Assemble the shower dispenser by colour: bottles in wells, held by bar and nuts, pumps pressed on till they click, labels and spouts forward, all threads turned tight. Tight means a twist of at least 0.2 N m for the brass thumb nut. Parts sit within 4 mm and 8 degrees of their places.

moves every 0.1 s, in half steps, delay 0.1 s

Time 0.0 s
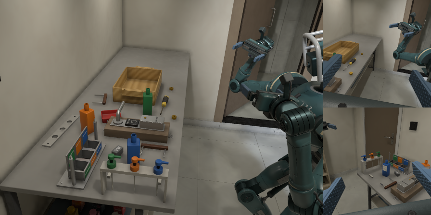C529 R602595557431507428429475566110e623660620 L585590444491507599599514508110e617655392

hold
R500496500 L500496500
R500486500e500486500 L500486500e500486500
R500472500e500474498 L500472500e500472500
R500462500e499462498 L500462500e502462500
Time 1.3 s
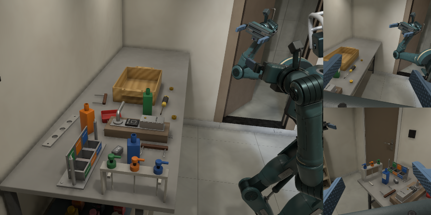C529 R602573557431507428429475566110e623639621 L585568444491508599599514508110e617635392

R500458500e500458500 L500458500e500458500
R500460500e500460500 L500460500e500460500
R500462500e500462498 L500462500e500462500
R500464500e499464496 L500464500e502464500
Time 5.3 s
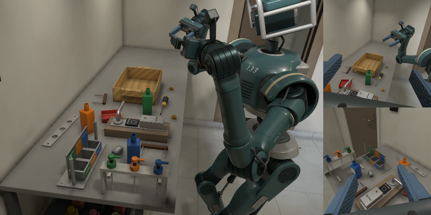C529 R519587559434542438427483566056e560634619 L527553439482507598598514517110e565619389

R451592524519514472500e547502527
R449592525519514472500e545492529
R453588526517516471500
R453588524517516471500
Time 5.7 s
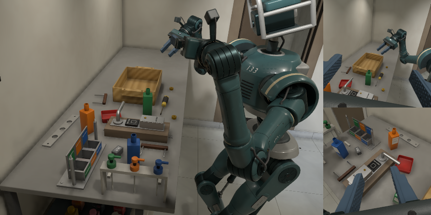C529 R509604564439561449431489571044e567635623 L527553439482507598598514517110e564619389

R453592524517514469500
R453590524515514469500
R455588525515516471500e488488499
R455588525515516471500e478498491
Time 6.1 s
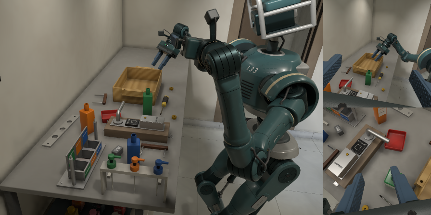C529 R499624569450579464437495577044e569631625 L527553439482507598598514517110e565619389

R458588523513514472500
R464586521510512476500
R479568512507508485500
R493548504
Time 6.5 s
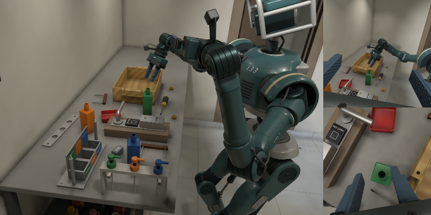C529 R491643574464590476444500583044e565632623 L527553439482507598598514517110e565619389

R500526500500500498500
hold
hold
hold
hold
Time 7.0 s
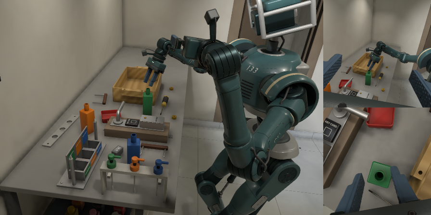C529 R490647574465591476444500583044e565634622 L527553439482507598598514517110e565619389

hold
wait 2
R500516500500498502500
R498534500
R498544500502498500500
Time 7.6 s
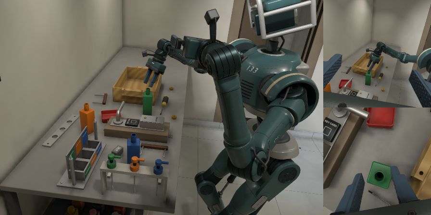C529 R490650574465590476444500583044e566634623 L527553438482507598598514517110e565619389

R498546500
R500542500
R500530500
R500518500
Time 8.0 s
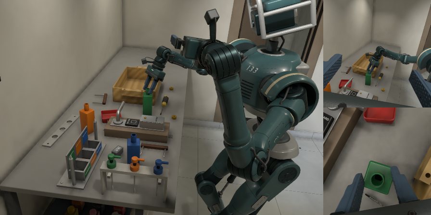C529 R490659574465591476443499582044e569636623 L527553439482507598598514517110e565619389

Re503508497
hold
hold
R500498500500500500460
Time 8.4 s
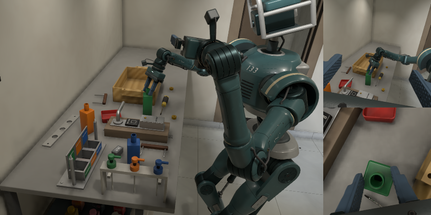C529 R490660574465591476443499582044e570638622 L527553439482507598598514517110e565619389

R500500500500500500460
R500500500500500500460
hold
hold
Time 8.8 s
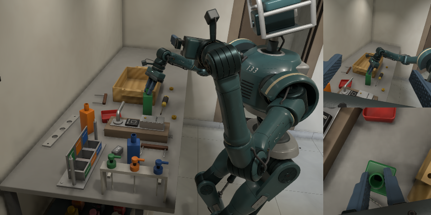C529 R490660574465591476443499582022e570638622 L527553439482507598598514517110e565619389

hold
R500496500
R500474500
R500446500
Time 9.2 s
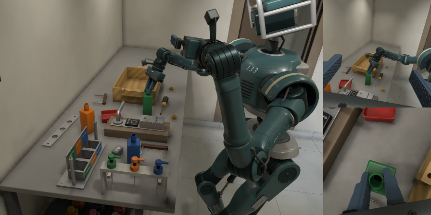C529 R490660574465591476443500582021e570638622 L527553439482507598598514517110e565619389

R500416500
R500396500
R500386498e458444505
R500394498498500500500e466428513
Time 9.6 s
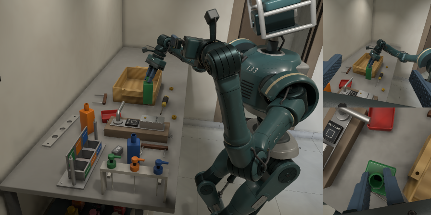C529 R490641574465591477443499582021e563632622 L527553439482507598598514517110e565619389

R500414502e478434513
R500444502e488458507
R500470500e493478503
hold
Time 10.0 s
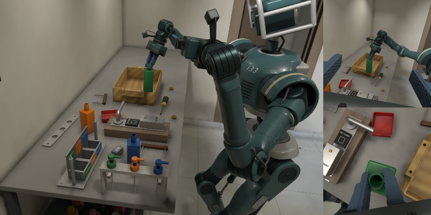C529 R490624574465591476443500582021e558619624 L527553439482507598598514517110e565619389

hold
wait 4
R498500500
hold
hold
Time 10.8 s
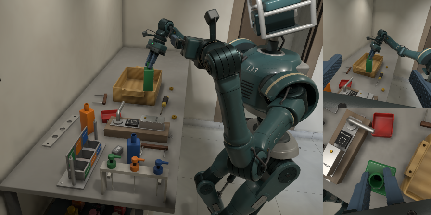C529 R490624574465591476443500582021e558618624 L527553439482507598598514517110e565619389

hold
B500500503
B502499514
B504498528
B506496543
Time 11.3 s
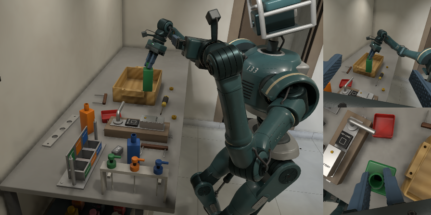C529 R489624572465590475442500581021e555618623 L528553437481507598597514518110e566619389

B508495555
B510495564
B511495570
B511494572
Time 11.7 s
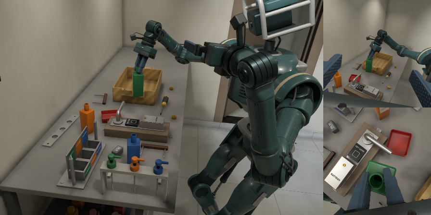C529 R474624549471591470428500569021e527618609 L538553424463507593592514536110e587619382

B511494572
B511495569
B510495561
B508496552
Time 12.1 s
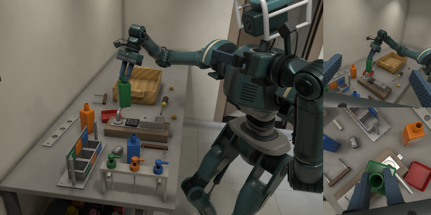C529 R463624519478591464415500553021e502618590 L552553410444507583583514555110e608619380

B506497540
B504498526
B502499511
hold
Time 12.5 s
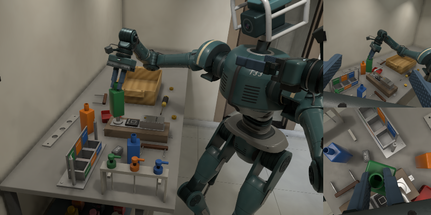C529 R460624503482591462410500543021e493618580 L560553404436507576576514563110e617619380

hold
hold
hold
R491502477500508500500
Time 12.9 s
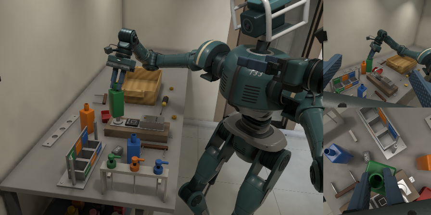C529 R460624503481591462410500543021e494618581 L560553404436507576576514563110e616619380

R481504450500518500500e477496456
R467506422500526500500e468496427
R460508407500534500500
R458510398500536500500
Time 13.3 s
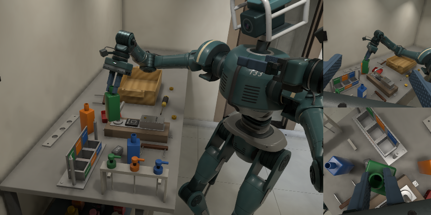C529 R456625493477591464416500554021e489618571 L560553404436507576576514563110e616619380

R456510396500538502500
R456510396500538502500
R456510396498538501500
R458512396498536501500
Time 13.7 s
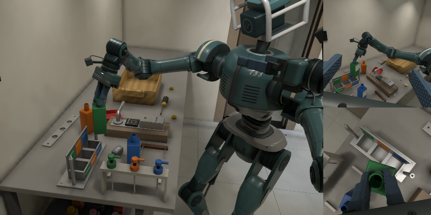C529 R446627468468591473436500577021e484617541 L560553404436507576576514563110e616619380

R461518401500536500500
R466540416500530500500
R474560436500524502500
R483564465498514501500
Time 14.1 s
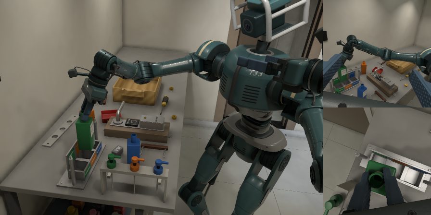C529 R439632450463591481454500589021e486613524 L560553404436507576576514563110e616619380

R493552486
R499532498500502500500
hold
R500500500500500500500
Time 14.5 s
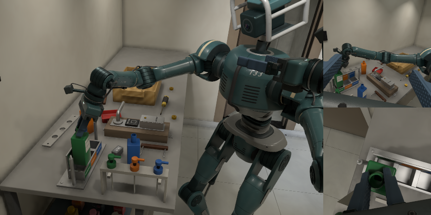C529 R437643445461591483461500592021e488617519 L560553404436507576576514563110e616619380

hold
hold
hold
R487510501
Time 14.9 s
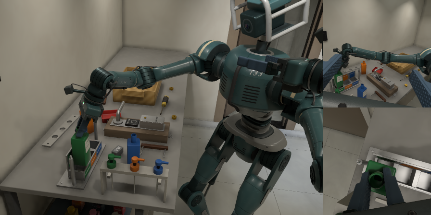C529 R436642445461591483460500592021e488617519 L560553404436507576576514563110e616619380

R476522505500498502500
R481530504
R491536502
R500544500
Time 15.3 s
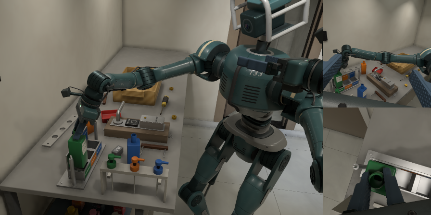C529 R433647446461590483459500591021e489619520 L560553404436507576576514563110e616619380

R502550500
R500546500
R500534500
R502516500
